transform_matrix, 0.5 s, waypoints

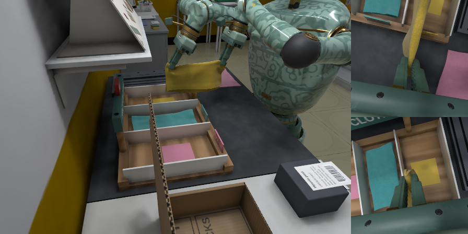R 622 -118 209, 48 -18 -86, -34 -94 0, 9. L 429 -48 209, 33 -11 -94, -34 -94 -1, 9. Base. Camera 1014 583 522, -41 -71 -57, -86 51 -1
right matrix: 0.809 -0.341 0.479 0.622 -0.292 -0.940 -0.176 -0.118 0.510 0.003 -0.860 0.209; gripper: 0.009
left matrix: 0.880 -0.344 0.328 0.429 -0.326 -0.939 -0.111 -0.048 0.346 -0.009 -0.938 0.209; gripper: 0.009
base: 0.000 0.000 0.000

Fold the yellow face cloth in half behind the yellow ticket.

right matrix: 0.754 -0.341 0.562 0.655 -0.272 -0.940 -0.206 -0.132 0.598 0.002 -0.801 0.206; gripper: 0.006
left matrix: 0.883 -0.342 0.322 0.464 -0.325 -0.940 -0.109 -0.061 0.339 -0.008 -0.941 0.207; gripper: 0.006
